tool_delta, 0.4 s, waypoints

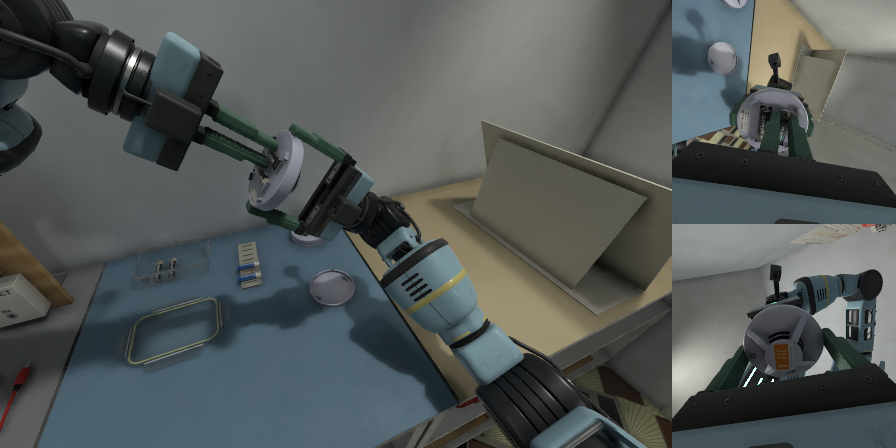R -72 153 302, -73 -61 -32, -55 79 -26, 99. L -88 127 311, 73 61 33, 57 -80 22, 12. Base. Camera 472, 0 61 79, 100 0 0

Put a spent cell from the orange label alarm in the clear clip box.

R500500501500500500490 L498501497500505500496 B500500500
